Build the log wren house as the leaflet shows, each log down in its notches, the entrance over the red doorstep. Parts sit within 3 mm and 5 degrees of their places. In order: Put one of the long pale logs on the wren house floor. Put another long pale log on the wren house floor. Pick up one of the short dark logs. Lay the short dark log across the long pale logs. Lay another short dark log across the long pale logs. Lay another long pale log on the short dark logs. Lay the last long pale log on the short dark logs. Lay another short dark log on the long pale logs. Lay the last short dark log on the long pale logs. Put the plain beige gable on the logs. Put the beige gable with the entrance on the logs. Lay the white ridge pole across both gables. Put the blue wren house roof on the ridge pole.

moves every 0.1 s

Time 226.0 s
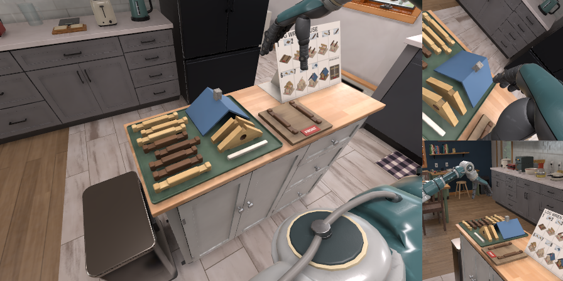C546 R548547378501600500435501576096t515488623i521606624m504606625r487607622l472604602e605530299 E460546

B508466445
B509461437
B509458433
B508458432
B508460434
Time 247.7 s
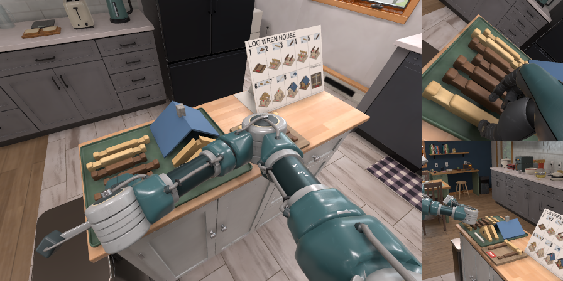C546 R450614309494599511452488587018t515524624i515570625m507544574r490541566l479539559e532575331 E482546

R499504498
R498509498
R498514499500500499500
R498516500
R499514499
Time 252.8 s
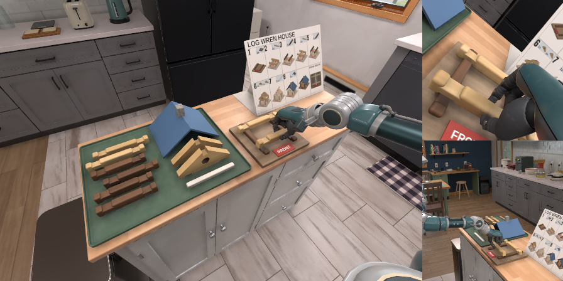C546 R562614375494599511452487587007t515532624i515564625m507545563r490543556l478541551e620553281 E482546

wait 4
R498499498
hold
hold
R499499499
hold
R499501499
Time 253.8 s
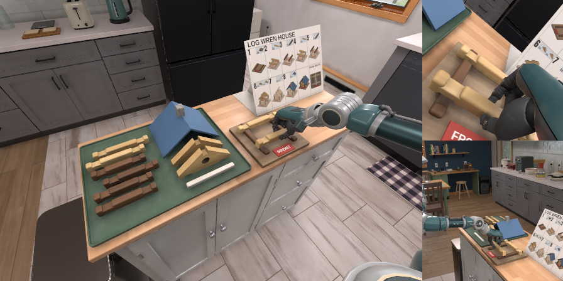C546 R562614375494599511452487587007t515532624i515564625m507545563r490543556l478541551e620553281 E482546

R500503499499499499500
R500506500
R500508500500500499500
R500509499
R499508499500500499500
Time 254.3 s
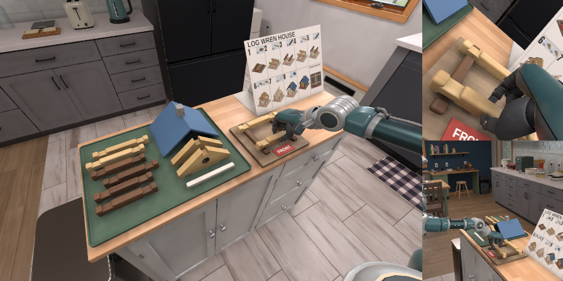C546 R562618376495599510452489587007t515532624i515564625m507545563r490543556l478541551e619553282 E482546

R499507499
R499505498
R500503498
R499503499
hold
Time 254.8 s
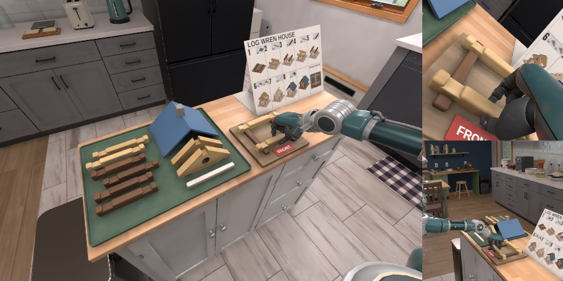C546 R563620376496599510452489587007t516532624i515564625m507545563r490543556l478541551e619554283 E482546

hold
R499501499t500510497i501490497
Rt500504499i500496499
Rt500499500i500501500
R499499498t500499500
R500494498t500498500i500502500
R498487498t500498500i500502500
R492476497t500493500i500506500m500500502r500499501l500499501
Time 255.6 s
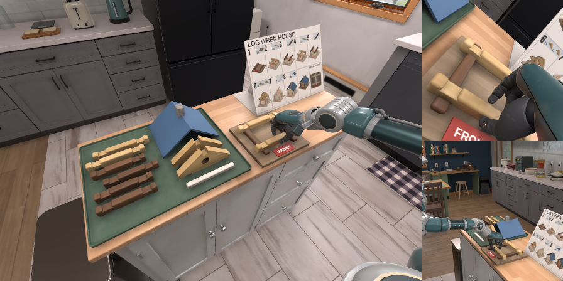C546 R562617375496599510452489587012t515529625i515567625m507545563r490543556l478541551e619554282 E482546

R483468494t500497500i500502500m500499505r500499502l501498502
R469468490499500500500t500496500i500503500m500498507r500498506l501497503
R456474488i500500499m499499507r500498505l501499505
R449482486499500499500i500501500m499500506r500497504e491504521
R447488485499500499500r500498503l500500503e488504526
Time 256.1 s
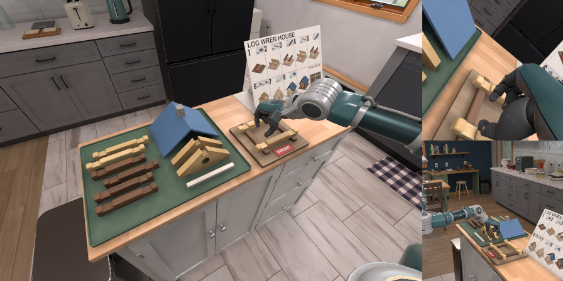C546 R545605371496600509452490587017t515524625i515570625m506543571r490540562l479539556e617555287 E482546

R446492485499500499500r500499503l500500502e485504529
R446494485498500499500i500499500m500500502l500500502
R446494485
R446495485499500500500r500501501l500500501
R446496484499500500500r500501501
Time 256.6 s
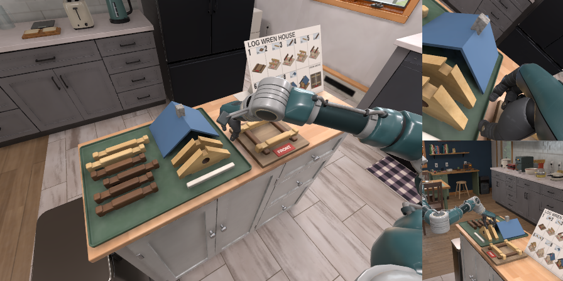C546 R513601362497600506452493587018t515524625i515570625m506543574r490540565l478539559e605558305 E482546

R446496485498500499500r500501501
R445495485e459503536
R445495485499499500500e456501533
R446495485499500500500e455500530
R447496485498500499500
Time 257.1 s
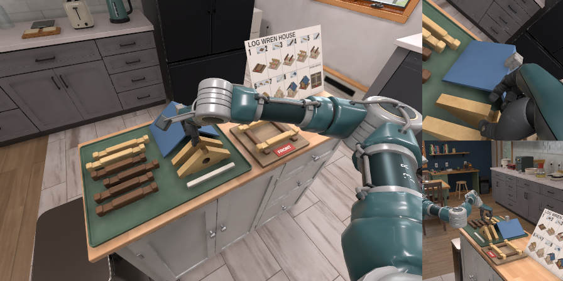C546 R487599355498600504452496587018t515524625i515570625m506543574r490540566l478539559e583560323 E482546

R446496485
R446498485499500499500
R446501484499500500500
R447506484499500500500e447503511
R451514486499500500500e452504507
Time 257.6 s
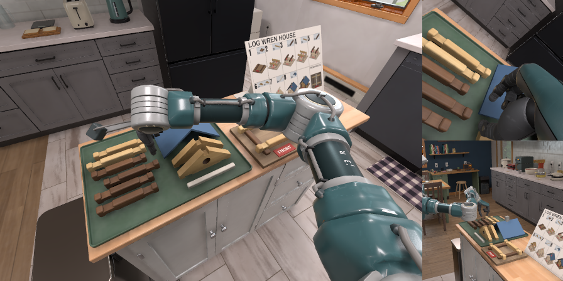C546 R456601347500600501452499588018t515524625i515570625m506543574r490540566l478539559e554561333 E482546

R456521488499500500500
R468526491
R480526494
R492522496
R497514498
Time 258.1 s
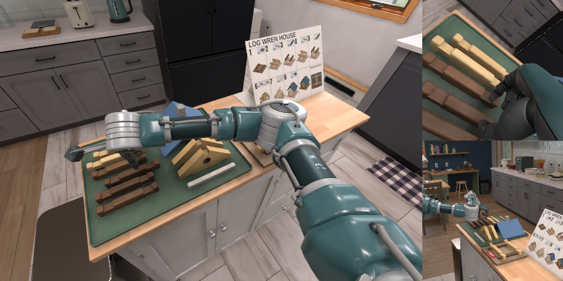C546 R444613344500600500452500588018t515524625i515570625m506543574r490540566l478539559e539567333 E482546

R499506498
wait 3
R500500499
hold
R500500499
hold
hold
R500504499
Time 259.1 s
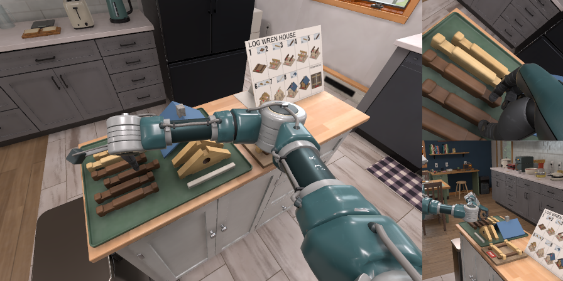C546 R444614344500600500452500588018t515524625i515570625m506543574r490540566l478539559e539568333 E482546

R500509499
R499513499
R499515499
R499513499
R500510499t500502500i500497500
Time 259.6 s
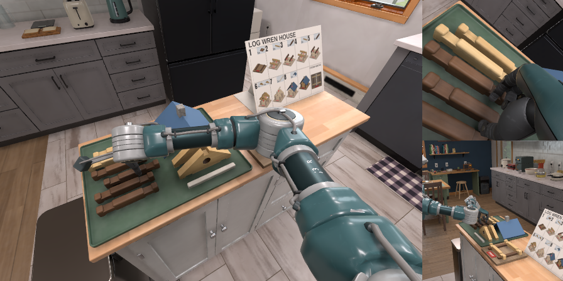C546 R444621344500600500452500587018t515524625i515570625m506543574r490540566l478539559e540572332 E482546

R500507498t500504499e500500500
R500505498t501509498i501492498m500500498r500500498l501500498
Rt500504500i500496500m500501500r500500501l501500500
R499501499i500496500r500500501
R499501499t499498500i499501500m500500501
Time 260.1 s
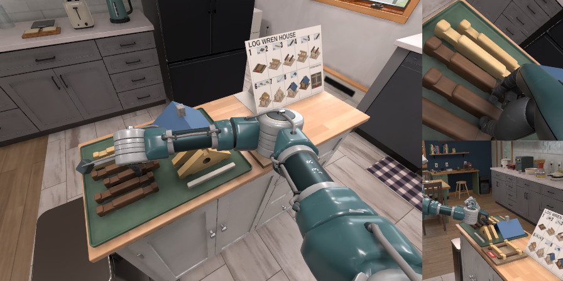C546 R444623344500600500452500588010t515529624i516565625m506544574r490540566l479539559e540572332 E482546

Rt500504499i500496499m500500499r500500499
Rt501510497i501491497m500500497r500500497l500500497
Rt501512497i501490497
Rt501513497i502488497m500500497r500500497
Rm500500497r500500497l501501498
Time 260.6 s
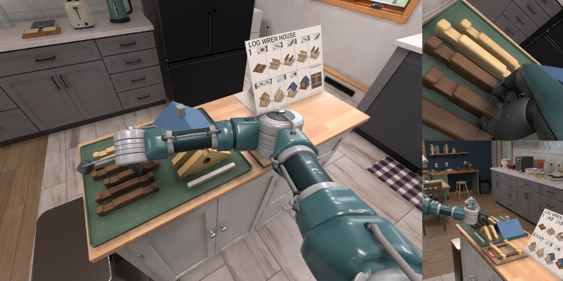C546 R445623344500600500452500588007t515531624i516563625m506544571r490540563l479539556e540572332 E482546

Rm500500497l501501498
Ri501488496m500500497r500500497l501501498
R499498499m500500497r500500497l500500498
R499494498
R500487499m500500497r500501497l500500498
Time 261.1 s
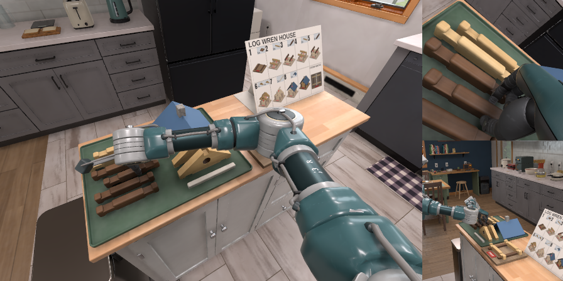C546 R444621343500600500452500588007t515531624i515563625m506544566r491540559l479540553e540572332 E482546

R503476500
R507466501500501499500m500500497
R517461505500504499500m500501498r499501499l500501499
R528461509500507500500e522480502
R538467512500510500500e531480501
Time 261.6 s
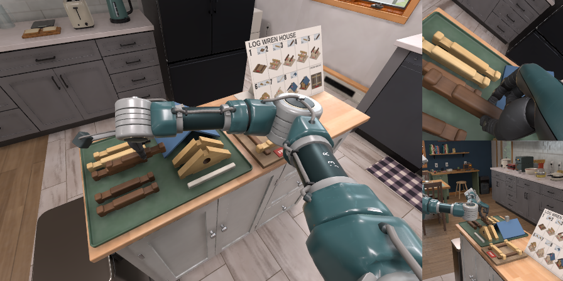C546 R454603347500600500458500591008t515531624i515563625m506545563r490541557l479541551e546564334 E482546

R543474514500512500500r500501499l500501499
R545481516500514499500
R546485516501516499500
R546489516501517499500
R547492516500518500500e532494491
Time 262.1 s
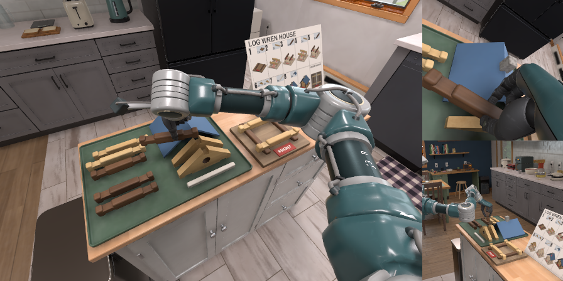C546 R479594356500600501486499599008t515531624i515563625m506545563r490542556l478542551e563558332 E482546

R546494516500518500500
R545495515501518499500
R544497515501518499500
R543497515500518500500
R542496515500518500500e522497489
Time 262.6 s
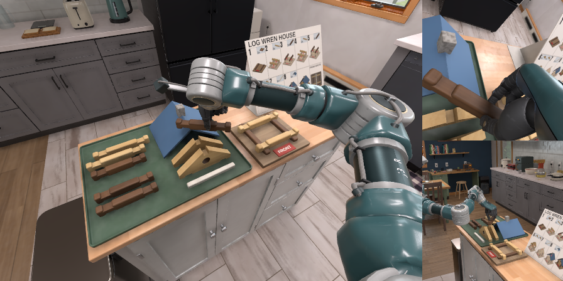C546 R503592366500600501519499598008t515531624i515563625m506545563r490542556l478542551e578557326 E482546

R542496514501518499500e521496489
R542496514501518499500e520496489
R542497515501519500500e518498489
R543496515501519500500e517499489
R543496515501518500500e516498489
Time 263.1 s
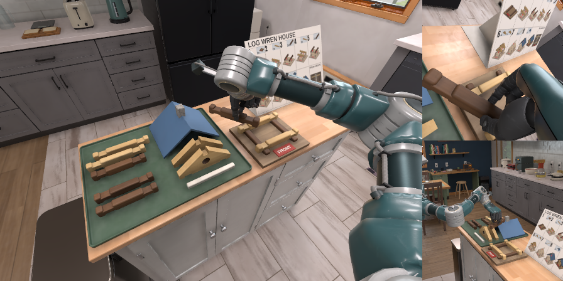C546 R527591374501600503551497586008t515531624i515563625m506545563r490542556l478542551e588556320 E482546

R545497515500518499500e514498490
R546497516500518499500
R547498516501518500500
R548500516501517500500
R548505516501516500500
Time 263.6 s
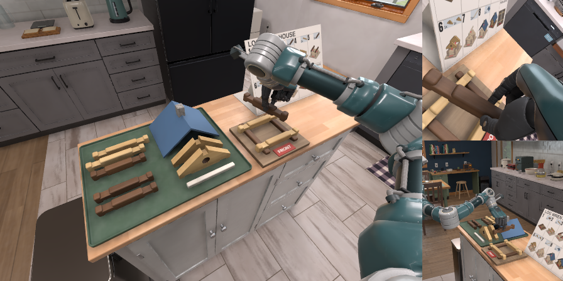C546 R552590384501600502576497565008t515531624i515562625m506545563r490542556l478542551e595555315 E482546

R546510516501515499500e509501492
R543518515501513499500e508503492
R537524513501510500500e507506493
R526528508500506500500e504507496
R514527504500503500500e501507499
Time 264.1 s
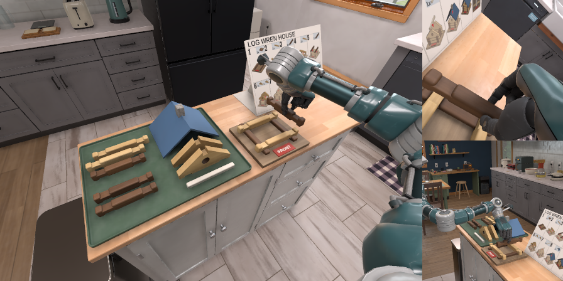C546 R571602391502600502587497549008t515531624i515562625m506545563r490542556l478542551e599557311 E482546

R505520501
R501512499
R500505498
hold
R499499499501501500500
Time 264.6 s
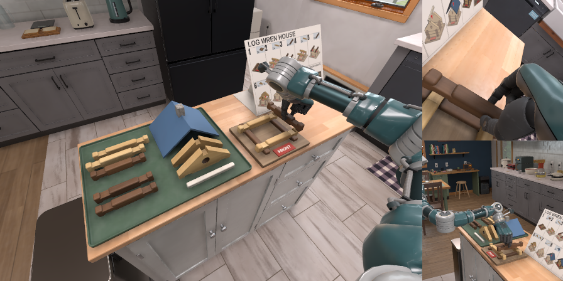C546 R573607391502600502587497549008t515531624i515562625m506545563r490542556l478542551e600559311 E482546

hold
hold
R499502498
R499505498
R499508498501500502500
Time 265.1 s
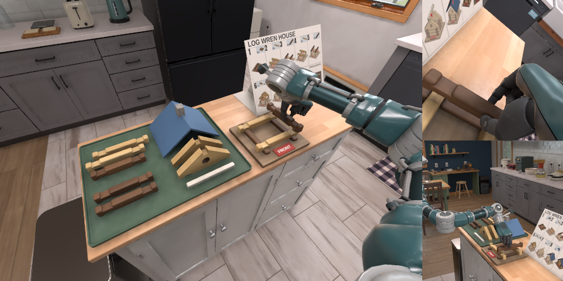C546 R572609391502600503588497548008t515531624i515562625m506545563r490542556l478542551e600559311 E482546

R499509498502500503500
R499510498
R499510499
R499509499
R499507499
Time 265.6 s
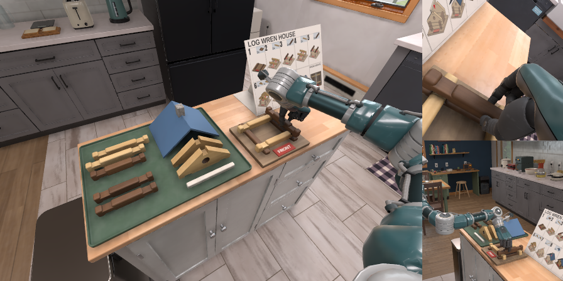C546 R572615391500600505588498548008t515531624i515562625m506545563r490542556l478542551e600561310 E482546

R499504499t500512496r500501500
R499502498
R499501498
hold
hold
R499500499t500506499i501494499
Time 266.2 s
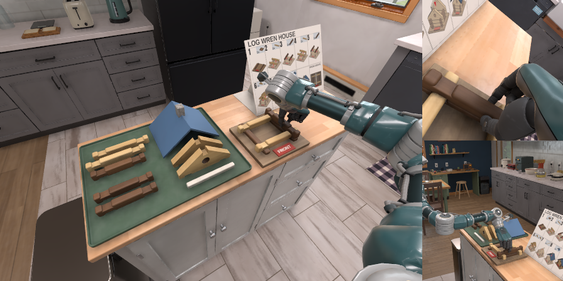C546 R572616391500600505588498548008t515531624i515563625m506545563r490543556l478542551e600561310 E482546

Rt500501500i500500501
Rt500499500i500501500
R500499498t500498500i500501500
R500493498t500498500i500502499
R498486498t500497500i500503500
R491475496500498500500t500494500i500506500m500498503r500498503l500499503
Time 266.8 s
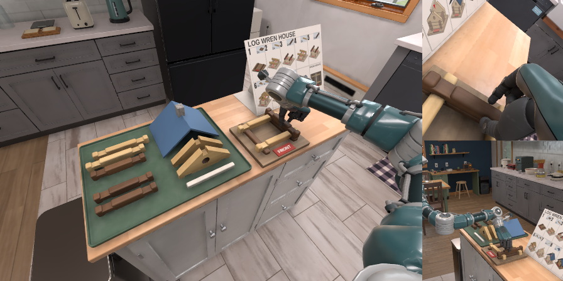C546 R572613391500600505588498548012t514528624i515566625m506545563r490543556l478542551e600561310 E482546

R482469493500496500500t501497500i500503500m500498507r500497504
R468471489501493500500t501498500i500502500m500498508r500498506l501498506
R455478485501490500500m500500506l500499503e492495508
R448485483501487499500m500500502e488497511
R445491483501485499500m500500502r500500502l500500502e487498512
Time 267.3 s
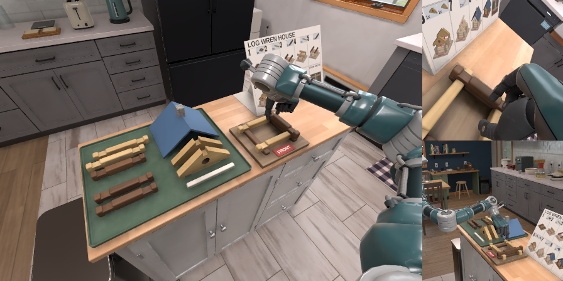C546 R554601386499600506579497561017t515524624i515570625m506543571r490540562l478540556e597559313 E482546

R445496482501484499500m500500502r500500502
R446498482501483499500
R446499482501482499500m500501502r500500502l500500502
R446499482501481499500r500500502
R446499482501481500500e478500514
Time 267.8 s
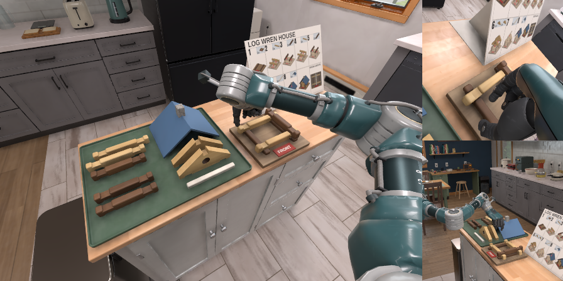C546 R525600377499600508556494583017t515524624i515570625m507543574r490540565l478540559e588560320 E482546

R446499482501481500500l501499501e477498514
R447498483501481499500
R448499483501480499500
R448499483501480500500
R448499483501481500500e474502511
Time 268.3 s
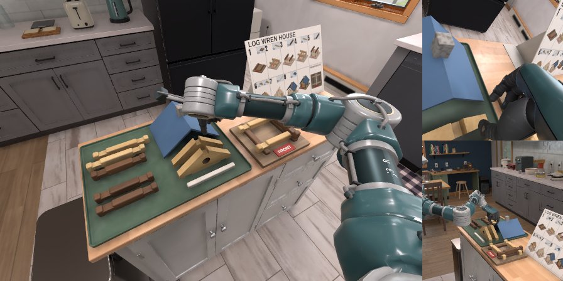C546 R496600368498600509523492597017t515524624i515570625m507543574r490540566l479539560e574561328 E482546

R447499483501481499500e471500511
R447499482502481499500e470500510
R446500482502481499500e468501509
R446499482501481499500e466501508
R446499483501482500500e466498507
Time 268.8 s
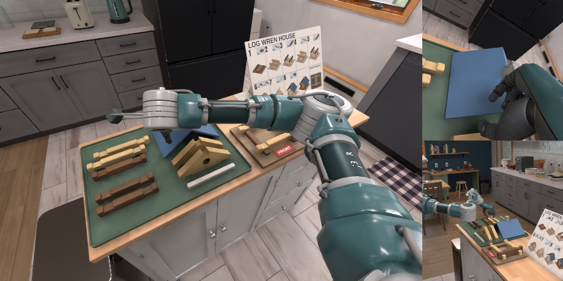C546 R468600359497599510487490599017t515524624i515570625m507543574r490540566l479539560e556561333 E482546

R446500482501483500500
R446502482501484500500
R446504482501485500500
R449511483501486500500e461506498
R453518485501489500500e464508496
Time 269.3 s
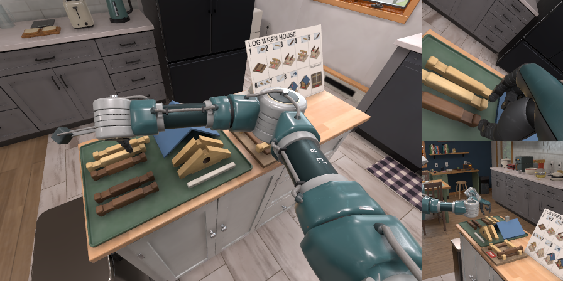C546 R439602350495599510459489590017t515524624i515570625m507543574r490540566l479539560e535561334 E482546

R465524489501492500500e475510496
R478526492501495500500
R490521496
R497514498
R500507499500500501500
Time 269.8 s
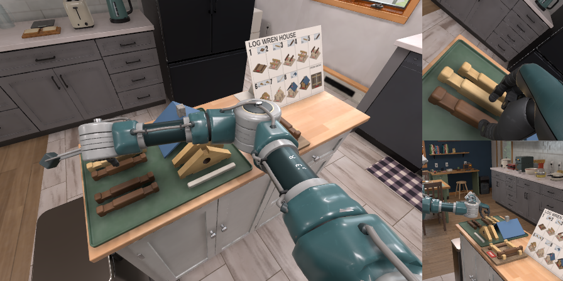C546 R429613347494599511452488587017t515524624i515570625m507543574r490540566l479539560e526567332 E482546

hold
hold
hold
R500504498
R500508498
R499514499
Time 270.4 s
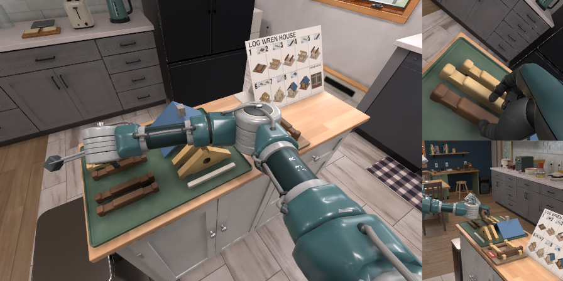C546 R429616347494599510451488587017t515524624i515570625m507543574r490540566l479539560e527568332 E482546

R499516500
R499514499
R499510499t500502500i500498500
R499507499
R499505500t500507499i500493499m500500498r500500498l500501498
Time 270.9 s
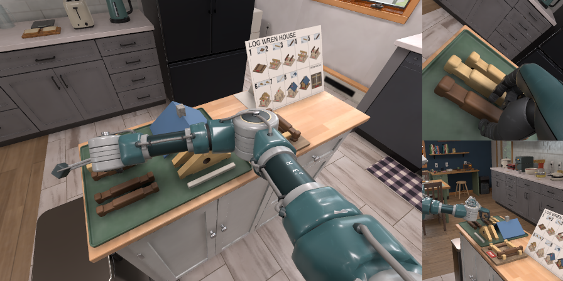C546 R429622347494599510452488587015t515525624i515568625m507543574r490540566l479539560e527572331 E482546

Rt500503500i500497500m500500501r499500500l500501500
R499501499t500503500i500497500m500500501r500500501
Rt500501501i500498501r500500501l500500501
Rt500502500i500496500
Rt500503500i500501500
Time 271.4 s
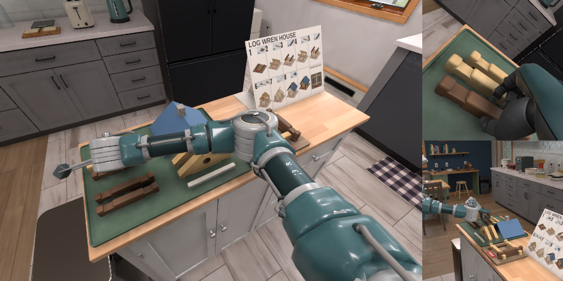C546 R428623347494599510451488587009t515529624i515565626m507543574r490540566l479540560e527573331 E482546

Rt500501500i500498500
Rt500505499i501493498m500500499r500500499l500500499
Rt501510497i502486496m500500497r500500497l500500497
Rt501514496i502484495l501500497
Ri502486496m500500497r500500497
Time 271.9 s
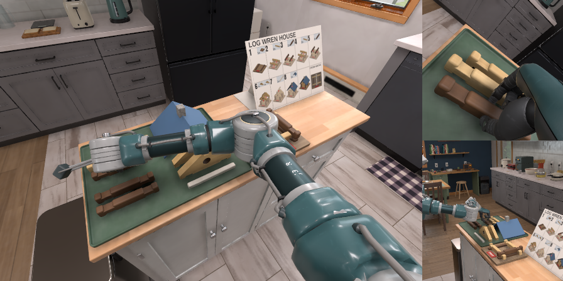C546 R428623347494599510451488587007t515530624i516562625m507544572r490540564l479540557e527573331 E482546

Ri502487496m500500497r500500497l501501498
R500494499m500500497l500500498
R500487499m500500497r500500497l500500498
R503475499m500500497r500500497l500500498e501484504
R508465500500502499500
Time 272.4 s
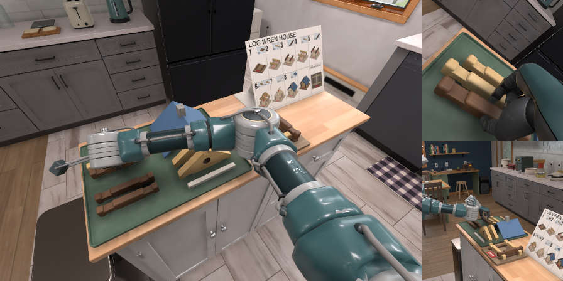C546 R429618347494599510451488587007t515530624i516562625m507544568r490540560l479540554e527569332 E482546

R519460504500506499500m500500497r500501497l500501498
R530462507500509500500
R539469511500512500500m500500497l500501498e529483505
R545477512499515500500
R546483512499517500500m500501498r499501499l500501499
